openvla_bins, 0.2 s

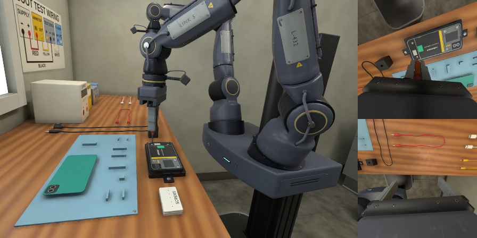R -123 -250 909, -7 96 27, -32 -28 90, 110. L -78 20 585, -7 96 27, -18 26 -95, 14. Camera 1085, 7 -96 -27

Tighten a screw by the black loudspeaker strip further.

128 128 128 128 128 128 255 127 129 128 135 40 103 1
